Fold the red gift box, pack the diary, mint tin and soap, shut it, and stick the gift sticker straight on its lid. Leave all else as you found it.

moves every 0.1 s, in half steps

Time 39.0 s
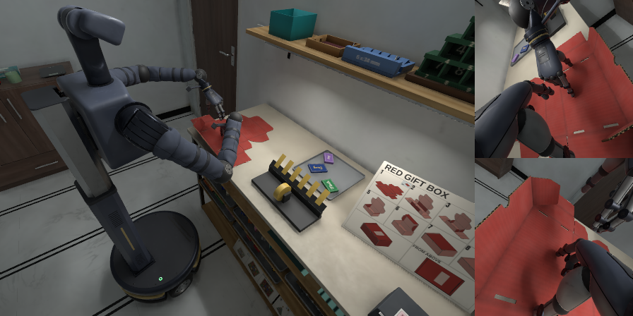C542 R490699506501600500461500592067t517491623i515603625m506543574r490540566l479539560e491665409 L474676537506600506426500568096t515512623i523394624m506394625r490460566l479461560e377624549

L509504517498488498500t500485501i500513501m500509500
Rt498501500 L521508545493470495500t500481502i500516501m500513500
L528510567489456494500t499483501i500514500m500513500
L531510572487452492500t499486500i500513500m500512500
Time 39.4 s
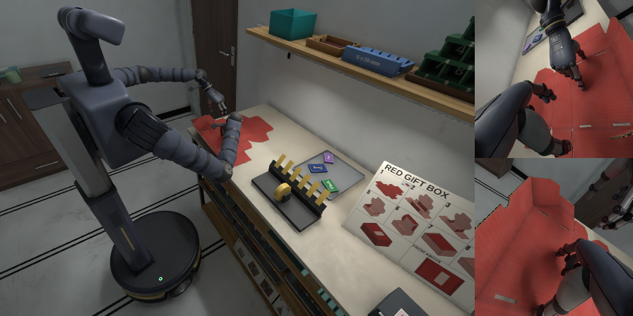C542 R490699506501600500461500592067t517491622i515603625m506543574r490540566l479539560e491665409 L477677543507600504418504557076t515497624i523408625m506404625r490460566l479461560e377626549

L529516573487454492500t500488500i500514500m500512500
L525526575489454492500t500489500i500513500m500512500
L516546568491462493500t500491500i500510500m500512500e505518493
L500572557495478497500t500498500i500505500m500510500
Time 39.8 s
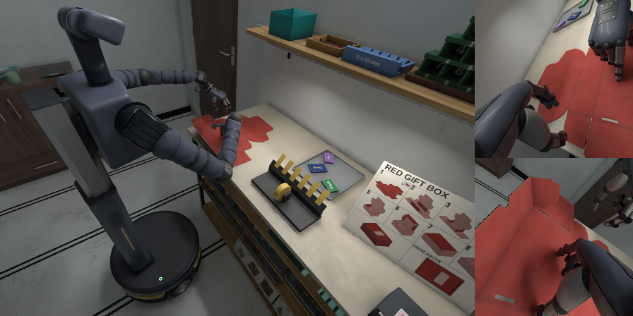C542 R490699506501600500461500592066t517492622i515603625m506543574r490540566l479539560e491665409 L482683559513599497403513522044t515481624i523425625m506421625r490460566l479461560e378629548

L492582540500490498500t500498500i500503500m500505500
L495574521i500501500m500501500
L499552506t501487498i500506499m500505499r500499498l500500498
L504530499t500498500i500501500m500502500r500499500l500500499
